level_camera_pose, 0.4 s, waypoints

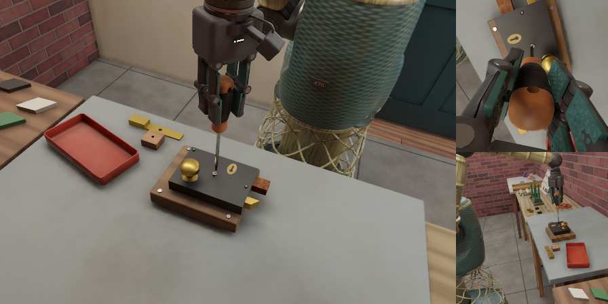R 14 311 423, 0 100 -1, -83 0 -55, 30. Camera 540, 6 70 71, 100 -8 0
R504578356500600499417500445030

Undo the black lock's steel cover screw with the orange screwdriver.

R504578356499600499400499493001
